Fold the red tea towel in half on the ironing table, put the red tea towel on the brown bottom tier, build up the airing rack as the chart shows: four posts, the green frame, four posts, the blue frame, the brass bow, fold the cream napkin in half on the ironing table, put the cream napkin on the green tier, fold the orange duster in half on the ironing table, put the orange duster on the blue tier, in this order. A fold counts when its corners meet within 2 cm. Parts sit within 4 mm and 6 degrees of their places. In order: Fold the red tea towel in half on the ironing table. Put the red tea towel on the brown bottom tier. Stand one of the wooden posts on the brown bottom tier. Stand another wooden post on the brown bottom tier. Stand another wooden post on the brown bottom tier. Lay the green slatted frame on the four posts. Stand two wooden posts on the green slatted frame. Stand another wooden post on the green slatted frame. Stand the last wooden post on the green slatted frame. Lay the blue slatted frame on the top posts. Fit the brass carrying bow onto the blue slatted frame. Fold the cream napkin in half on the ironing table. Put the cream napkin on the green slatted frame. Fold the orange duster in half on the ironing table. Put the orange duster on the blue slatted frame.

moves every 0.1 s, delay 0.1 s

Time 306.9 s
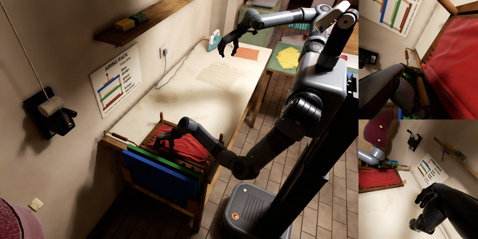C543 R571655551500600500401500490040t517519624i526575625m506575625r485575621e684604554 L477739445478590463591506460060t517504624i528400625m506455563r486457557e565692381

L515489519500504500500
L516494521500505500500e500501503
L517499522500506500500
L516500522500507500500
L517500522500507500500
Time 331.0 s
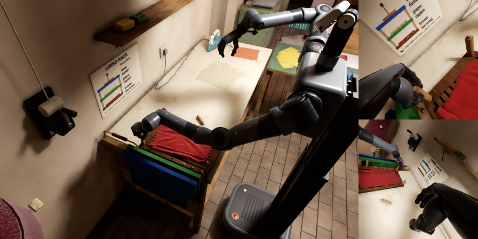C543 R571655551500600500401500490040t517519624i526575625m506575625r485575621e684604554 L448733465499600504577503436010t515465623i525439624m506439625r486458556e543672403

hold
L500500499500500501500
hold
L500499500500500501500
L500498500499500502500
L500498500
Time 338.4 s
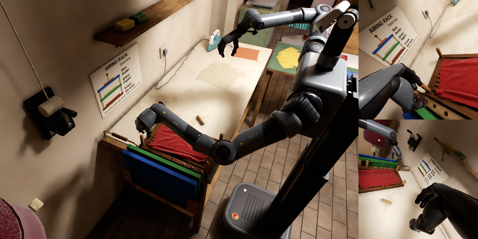C543 R571655551500600500401500490040t517519624i526575625m506575625r485575621e684604554 L458714451500600500543500410031t517477624i526428626m506430625r487460567e542670383

Lt500532498i503471498m500472501r497453552
Lt500525496i502480496m500473498r495436540
Lr496451517
Lt500506498r497472500
Lr499488498
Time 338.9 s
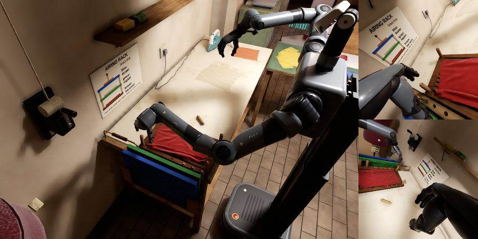C543 R571655551500600500401500490040t517519624i526575625m506575625r485575621e684604554 L458714451500600500543500410096t516512622i529395624m506394625r483400622e542670383

Li500499500r499493499
L501500498500501500500t500488502i500504501m500505500r500505499
L503500495500504500500t500482502i499510501m500510500r501512500
L505500492500507500500t500483502i499511501m500512500r501511500
L507500490500510500500t500487500i499509499m500512500r501512500
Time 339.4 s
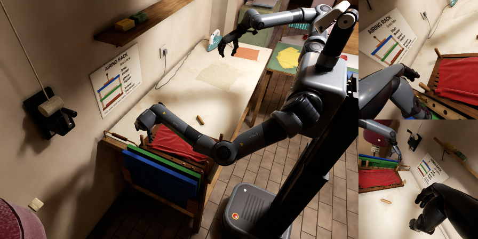C543 R571655551500600500401500490040t517519624i526575625m506575625r485575621e684604554 L458714450500600500539500408083t517500624i528402626m506400625r483403621e542670383

L508500489500513500500t500488500i499509499m500512500r501512500
L508501488500513500500t500487500i499510500m500512500r501512500
L509502487500513500500t500485500i499512500m500512500r501512500
L509502488500513499500i499512500m500512500r501512500
L509502488500512499500t500492500i499511500m500512500r501512500
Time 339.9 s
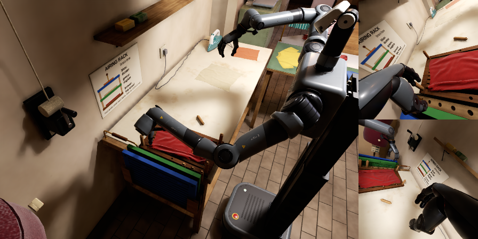C543 R571655551500600500401500490040t517519624i526575625m506575625r485575621e684604554 L463714443500600500514500401042t517479624i527421625m506420625r485422621e543668378

L509503488500512500500t500499500i499511500m500511500r500505500
L510504488500513500500t500498500i500505500m500505500r500505500
L510503489500513499500t500500499i500501500m500501500
L510503489500512499500t501492498i500503499m500502499
L510504489500512500500t500499500i500502500m500501500
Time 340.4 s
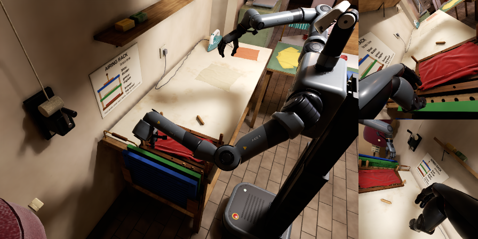C543 R571655551500600500401500490040t517519624i526575625m506575625r485575621e684604554 L468716436500600500490500401029t517475623i526429625m506430625r485431621e543668376

L511505488500513500500t500495499i500504499m500503499
L512506487500513499500t500493498i500506499m500503499
L513507486500513499500t500502500i500500501m500501500
L513509487500512500500t500505501i500498501m500499501
L512512488499512500500
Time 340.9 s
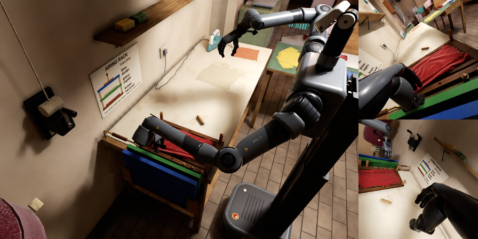C543 R571655551500600500401500490040t517519624i526575625m506575625r485575621e684604554 L475720429500600501466500406024t517472623i525433625m506432624r485431621e544668373

L510515491499513500500
L507517494500511499500
L503517498
L501515500500501500500
L500510500
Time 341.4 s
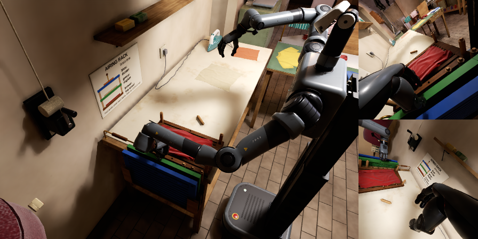C543 R571655551500600500401500490040t517519624i526575625m506575625r485575621e684604554 L478728426500600500453500412027t517475623i525431625m506431625r485431621e544669375

L500506499
L500503500
hold
hold
L500499500
hold
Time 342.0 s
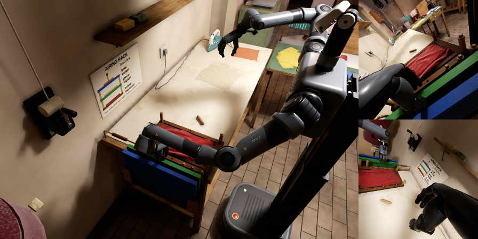C543 R571655551500600500401500490040t517519624i526575625m506575625r485575621e684604554 L478731426500600500453500412027t517475623i525431625m506431625r485431621e544670376

hold
hold
L500501500
L500502500
L500502500
L500503500
